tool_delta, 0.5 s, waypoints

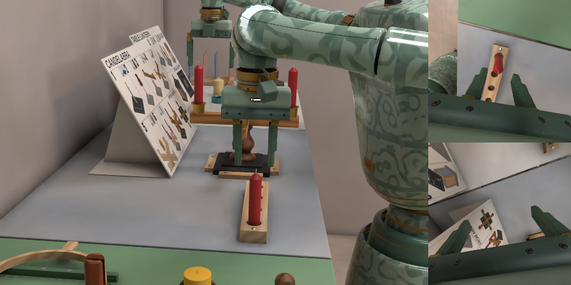R -6 230 1546, 0 100 0, 98 0 -20, 110. L 72 289 857, 1 100 0, -99 1 11, 44. Base. Camera 432, 0 29 96, 100 -1 0

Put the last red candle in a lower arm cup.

R500500500 L499498559499499500500 B500500500
